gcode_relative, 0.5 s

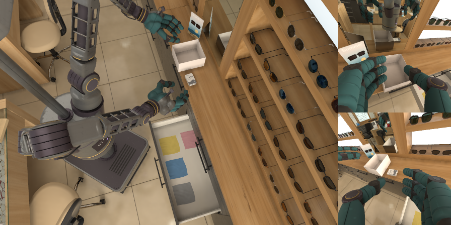R 476 438 684, 14 84 -53, 91 -32 -27, 57, tips 0 -46 232, 37 40 235, 0 40 235, -37 40 235. L 277 810 677, 80 29 -53, 43 -89 16, 58, tips 0 46 232, 37 -40 235, 0 -40 235, -37 -40 235. Camera 741 -128 1883, -18 33 -93, 88 48 0

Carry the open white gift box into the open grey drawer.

T1 G91 G1 X-37.8 Y97.1 Z-25.0 A-4.9 B4.2 C-3.1 S54.8
T1 M100 (thumb) 0.0 6.4 -0.9
T1 M100 (index) 0.0 2.0 -0.5
T1 M100 (middle) 0.0 2.0 -0.5
T1 M100 (ring) 0.0 2.0 -0.5
T2 G91 G1 X-14.0 Y10.9 Z-17.0 A-5.1 B6.3 C2.4 S55.4
T2 M100 (thumb) 0.0 -6.7 1.3
T2 M100 (index) 0.0 -2.1 1.3
T2 M100 (middle) 0.0 -2.1 1.3
T2 M100 (ring) 0.0 -2.1 1.3
